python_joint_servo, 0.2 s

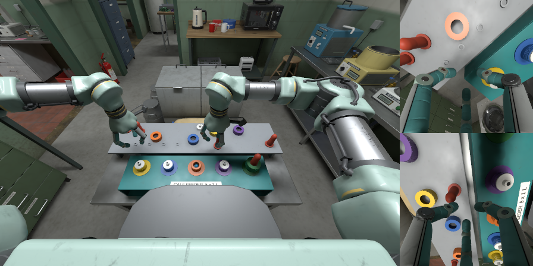R joints 90 24 -91 109 -125 108 89, 444 -61 167, -1 0 -100, -78 63 1, 36, tips 0 -26 147, 23 13 146, -22 13 146. L joints 107 53 -115 115 -112 91 -72, 440 278 167, -1 0 -100, -25 -97 0, 46, tips 0 31 146, 26 -15 146, -27 -15 147. Torso joints 370. Base. Head 0 50. Camera 103 2 620, 64 0 -77, 0 -100 0
right.servo_j([1.566, 0.413, -1.593, 1.897, -2.180, 1.883, 1.558])
right.gripper.move(0.036)
right.move_thumb(0.000, -0.026, 0.147)
right.move_index(0.023, 0.013, 0.146)
right.move_middle(-0.022, 0.013, 0.146)
left.servo_j([1.863, 0.933, -2.000, 2.015, -1.959, 1.582, -1.254])
left.gripper.move(0.046)
left.move_thumb(0.000, 0.031, 0.146)
left.move_index(0.026, -0.015, 0.146)
left.move_middle(-0.027, -0.015, 0.147)
torso.move(0.370)
base.move(0.000, 0.000, 0.000)
head.move(0.002, 0.873)

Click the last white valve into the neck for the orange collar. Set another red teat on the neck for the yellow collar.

right.servo_j([1.584, 0.310, -1.612, 1.625, -2.156, 1.859, 1.409])
right.gripper.move(0.037)
left.servo_j([1.863, 0.864, -2.030, 1.766, -1.885, 1.552, -1.411])
left.move_index(0.027, -0.016, 0.146)
left.move_middle(-0.027, -0.016, 0.147)
torso.move(0.369)
